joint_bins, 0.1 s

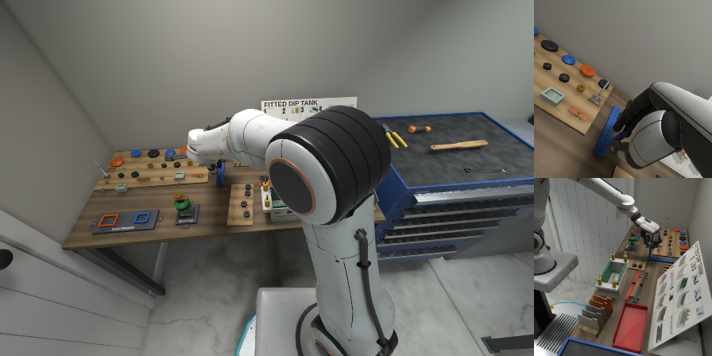R joints -40 19 106 -62 32 69, 607 367 106, 10 2 -100, 99 10 10, 16, tips 21 48 176, 33 84 178, 9 85 178, -14 57 93, -31 56 85. Torso joints 496. Base. Camera 20 158 710, 66 0 -75, 1 -100 0

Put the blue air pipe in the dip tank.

128 128 128 128 128 128 16 128 129 128 128 127 128 128 126 128 128 128 128 128 128 128 128 128 128 128
